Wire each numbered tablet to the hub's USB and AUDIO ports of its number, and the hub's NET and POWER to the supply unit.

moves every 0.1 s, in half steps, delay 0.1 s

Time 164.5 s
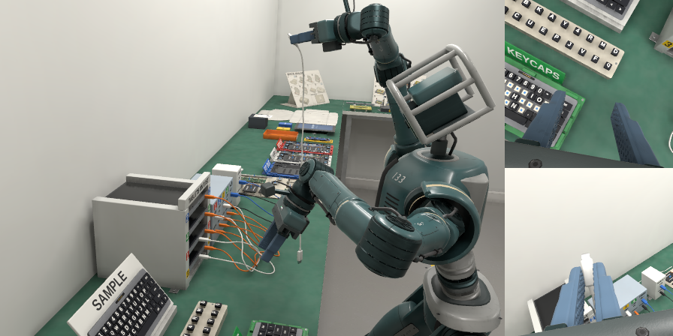C518 R528515561424524560562500578011e600535588 L512631493451587495491500600050e560587424

hold
hold
hold
hold
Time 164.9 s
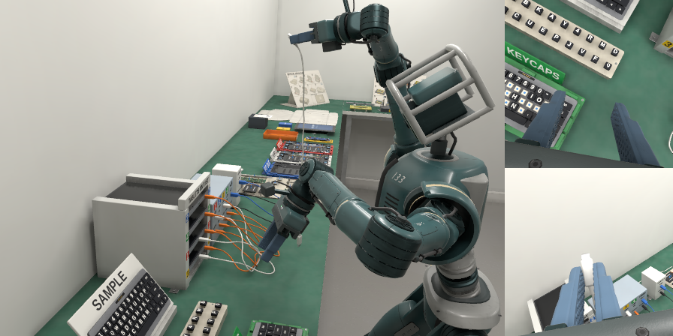C518 R528515561424524560562500578011e600535588 L512631493451587495491500600050e560587424

hold
hold
R502508500 L500502500500498500500
R504518499500502500500 L502502500500496500478
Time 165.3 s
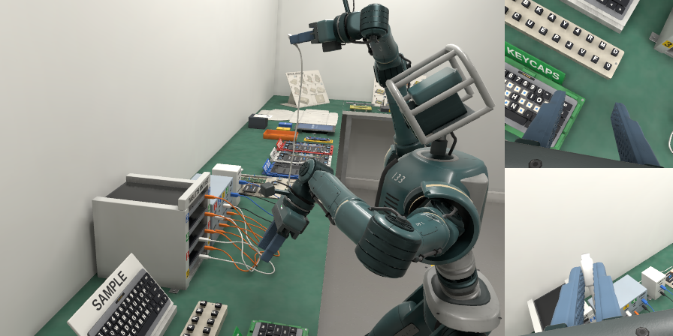C518 R528515561424524560562500578011e600535588 L512631493451587495490500600050e560587424

R506530499500504500500 L502504500500492500500
R508544501500506500500 L502506502500490500500
R505552505498506498500 L504510501500486500500
R501556514497508496500 L506510501500482500500
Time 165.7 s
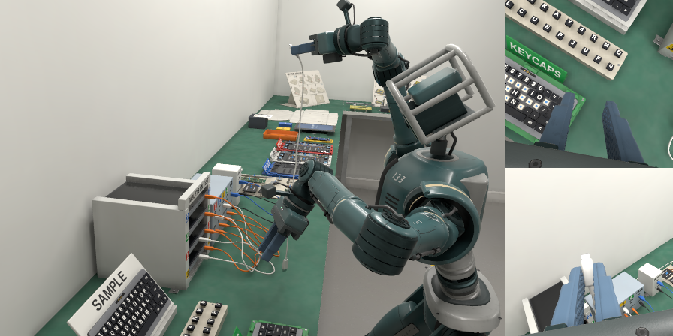C518 R530523561426524563565500576011e599534590 L512632493451587492484500599028e559587425

R491554530497510496500 L506512501500478500500
R481550544495512495500 L506514501500476500500
R473544554493514493500 L506514501500476500500
R472542558495514493500e494504525 L507512503500478500500
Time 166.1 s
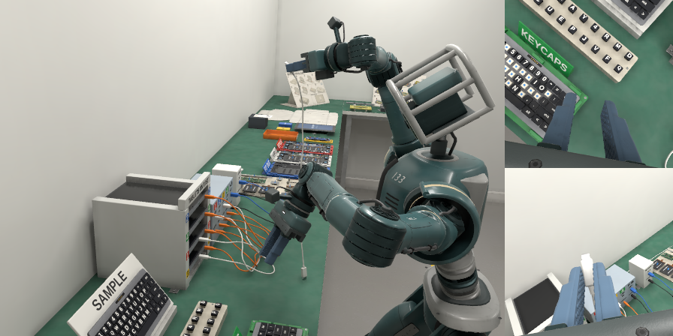C518 R527534568432528568571500571011e596536596 L514635493453587484467500595028e555585428

R474544561495514495500e499502527 L508514501500476500500
R479544565491516496500e499502527 L508514501500476500500
R485550574488520492500e501502530 L509514503500476500500
R494554578488522492500e501504538 L509514503500476500500
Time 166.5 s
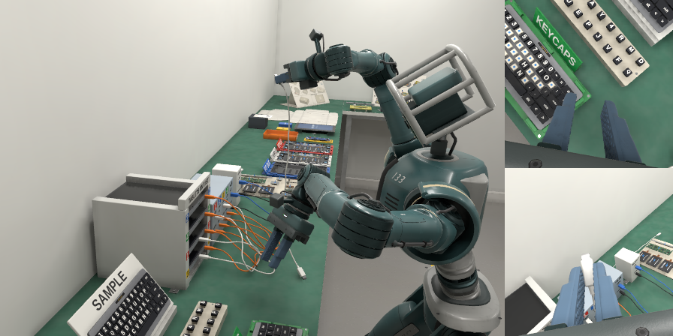C518 R521544582442535574579500562011e595537602 L515638494457587476451500587028e551584433

R505558584486524492500e507502539 L508512501500476500500
R512562587484526491500e508504543 L507512503500478500500
R516562587484526491500 L509514503500478500500
R516564589484526493500 L509514503500476500500
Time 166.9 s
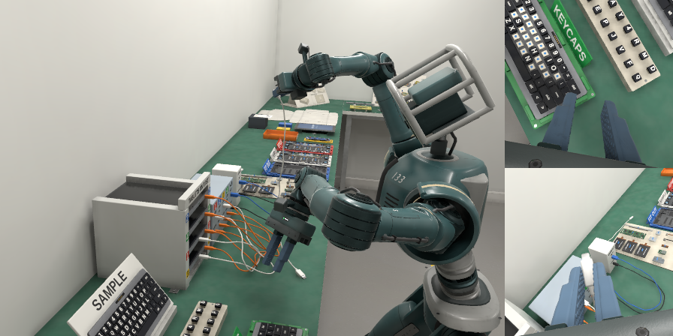C518 R522557601459546579589501546011e596537611 L517641494462587468436500577028e547583437

R521566586482526493500 L508514501500476500500
R529566580482526493500 L508512501500476500500
R534566577483526495500 L509512503500476500500
R538568576483526497500 L509514503500478500500e488494524
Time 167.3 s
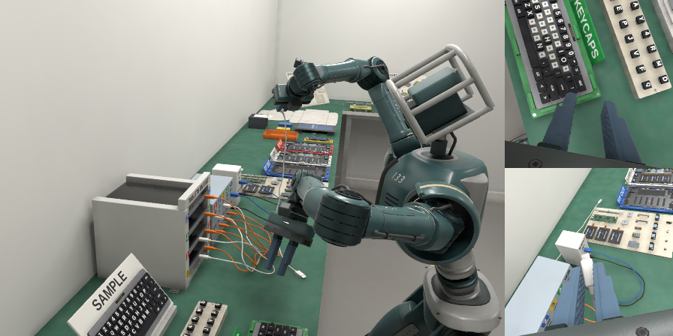C518 R527572620477558578596501528011e595542625 L519644495468587462423500564028e544584441

R540568576481526497500 L509514503500478500500e492484524
R542568574481526497500 L509512503500476500500e494480523
R541570572481524497500e527532558 L509514503500476500500e492490522
R539568572483522497500 L509514503500476500500
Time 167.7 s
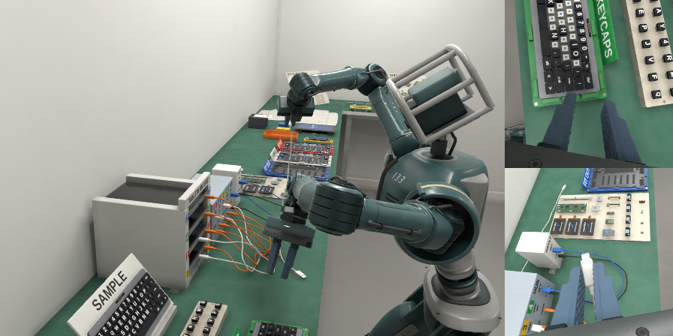C518 R536588636493569572600501508011e599548639 L521647495476587456413500549028e542581446

R539566572484520499500 L511514502500476500500
R541570570484518499500 L509514503500478500500
R543570569486514501500 L509512504500478500500
R543570569486512501500 L509512504500476500500
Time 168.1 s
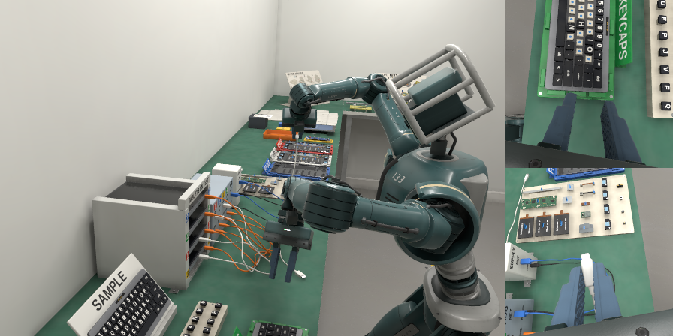C518 R545603652504578563600500493011e607558653 L523650496484587453405500532028e540582450

R543570569486512502500 L509512503500478500500
R541570568488512502500 L509512503500480500500
R537562560488510500500e545576545 L507510503500484500500
R532554553490508500500e539572536 L504508501500488500500
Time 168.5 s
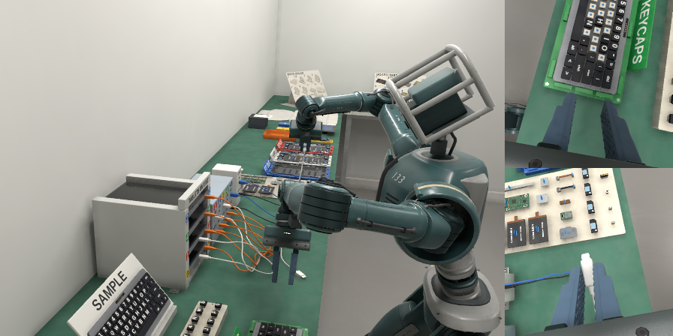C518 R554619667508584554599500485011e617571665 L525653497492587451401500516028e538583452

R524538540494506501500 L504504501500492500500
R514522524496504501500 L502502500500496500500
R506510509 L500502500500498500500
hold
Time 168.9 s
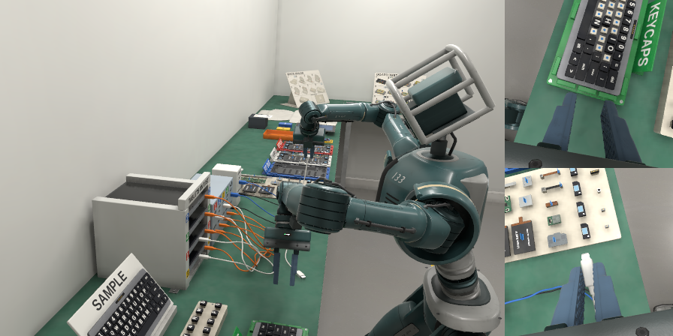C518 R558626675510587549598500481011e624583670 L526654497494587450401500511028e537584453

R500500500
hold
hold
hold
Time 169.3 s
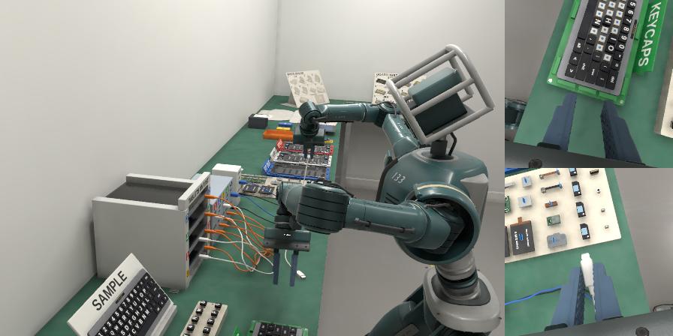C518 R558626675510586549598500481011e624583670 L526654497494587450401500511028e537584453

L504502513500496500494
L510506531500490500500
L517510558500484500500
L522514579500476500500e474500580
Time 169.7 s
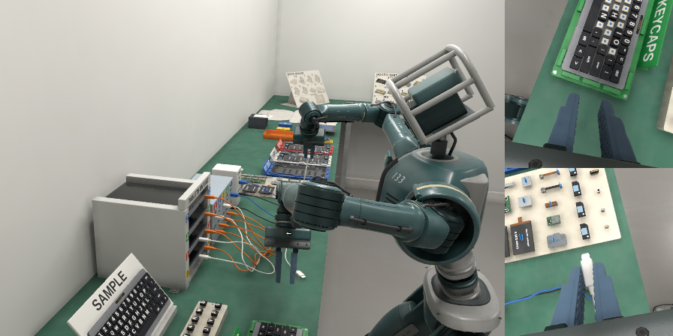C518 R558626675510586549598500481011e624583670 L527655502497587450400500506022e535584456

L527516593500474500500
L530518596500472500500
L530518598500472500500
L528518599502472500500
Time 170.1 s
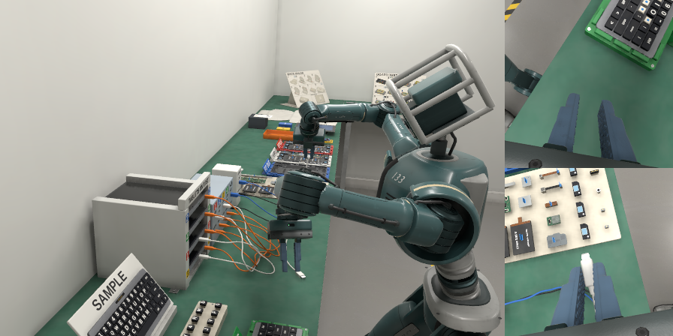C518 R558626675510586549598500481011e624583671 L533658522507586450401500485022e530586476

L528520597502472500500
L527522595500472500500
L526528589500472500500
L522532579502474502500
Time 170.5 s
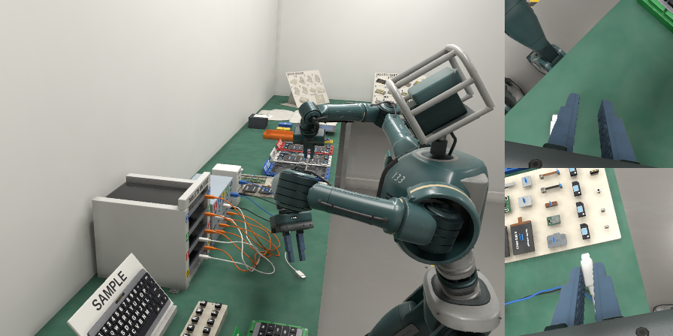C518 R558626675510586549598500481011e624583670 L539663544518586452407500464022e529592496

L517528558502482502500
L510522535502490500500
L505512515500494500500
hold
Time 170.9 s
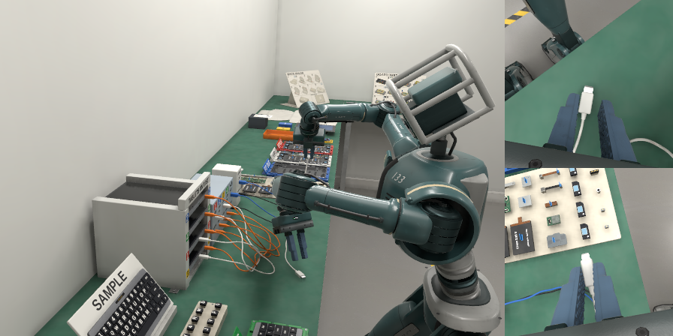C518 R558626675510586549598500481011e624583670 L542668555524586456412500453022e531598507

L500500500
hold
L500502500502502500503
L499514496502506500500
L501530492500508500500
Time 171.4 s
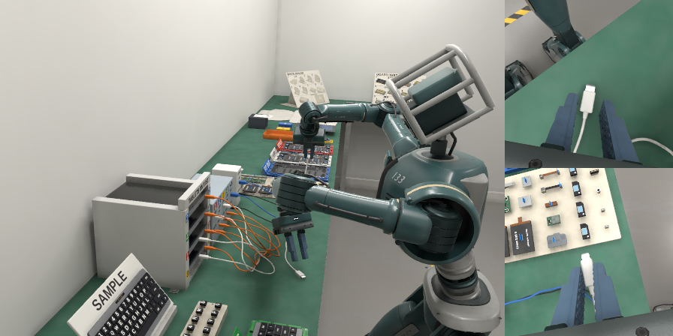C518 R558626675510586549598500481011e624583671 L542669555523587456411500453025e531598508

L501540492500508500500
L501542494500508500500
L499534496500506500500
L500524500
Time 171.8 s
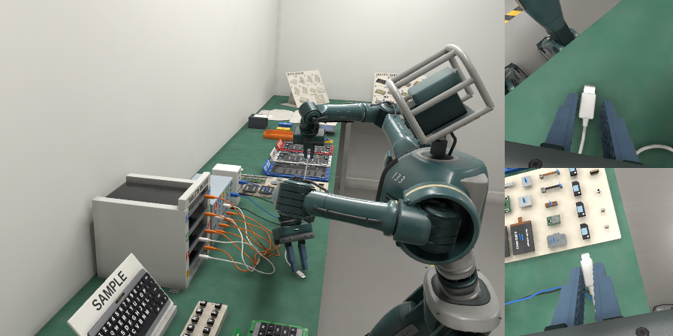C518 R558626675510586549598500481011e624583670 L542677553521587454409500459025e531602508

hold
L500502500
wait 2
L500502500502500500475
hold
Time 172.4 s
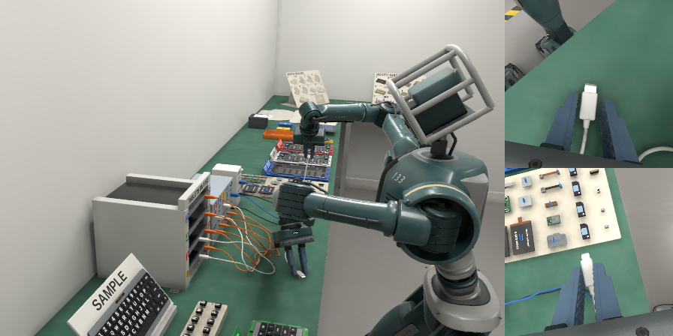C518 R558626675510586549598500481011e624583671 L542679553520587454409500459025e531604509

L500502500500500500500
hold
hold
hold
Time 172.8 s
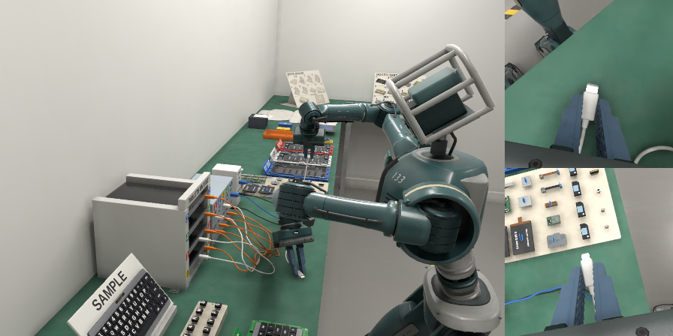C518 R558626675510586549598500481011e624583671 L542679553520587454409500460015e531604509

R497500494 L502498500502502500500
R494498487500496500500 L502492500500506500500
R485498472500490500500 L498478498500512500500
R476496456498486500500 L498464498500518500500
R467496439498482500500 L493456493500526500500
